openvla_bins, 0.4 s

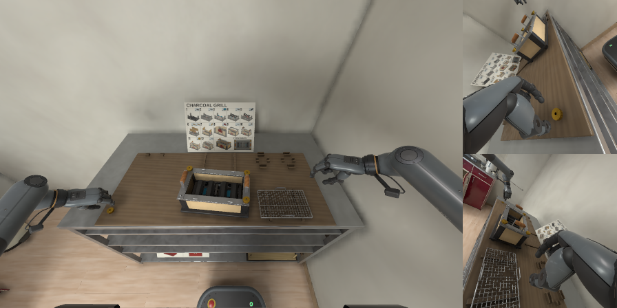R 327 87 570, -26 57 78, -82 -56 13, 21, tips 17 21 124, 26 72 125, 6 44 74, -13 40 66. L -545 216 662, -5 49 87, -92 31 -23, 24, tips 17 -19 124, 26 -74 125, 6 -44 75, -13 -40 67. Base. Head 0 45. Camera 694, 0 -71 -71

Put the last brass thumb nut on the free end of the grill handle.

128 128 128 128 128 128 53 128 128 128 128 128 128 128 128 128 128 128 128 126 142 142 130 127 129 63 128 128 128 128 128 128 128 128 128 128 128 128 128 128 128 128 128
